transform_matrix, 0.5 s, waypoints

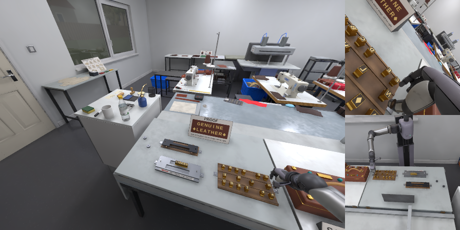R 442 -495 65, 0 0 -100, 96 -29 0, 20, tips 13 17 105, 12 62 106, 6 36 62, -9 34 55. Base. Camera 138 -4 672, 83 0 -56, 0 -100 0
matrix: 0.293 0.956 0.001 0.442 0.956 -0.293 0.003 -0.495 0.004 0.000 -1.000 0.065; gripper: 0.020; thumb: 0.013 0.017 0.105; index: 0.012 0.062 0.106; middle: 0.006 0.036 0.062; ring: -0.009 0.034 0.055
base: 0.000 0.000 0.000

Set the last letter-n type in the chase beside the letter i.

matrix: 0.293 0.956 0.001 0.442 0.956 -0.293 -0.001 -0.498 0.000 0.001 -1.000 0.058; gripper: 0.018; thumb: 0.012 0.020 0.105; index: 0.012 0.058 0.106
